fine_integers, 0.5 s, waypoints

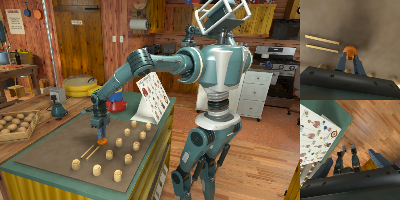R 395 -131 376, 0 0 -100, 0 -100 0, 110. L 198 628 52, 0 0 -100, 63 -77 0, 22. Base. Camera -599 882 566, 77 -53 -36, -56 -83 3
39547,-13078,37578,-31416,1,4,11000,19802,62764,5166,-29573,-10571,-16,2195,0,0,0

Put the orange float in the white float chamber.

39567,-13079,37536,-31418,6,14,11000,19821,62762,5193,-29578,-10584,21,1451,-24,32,-1
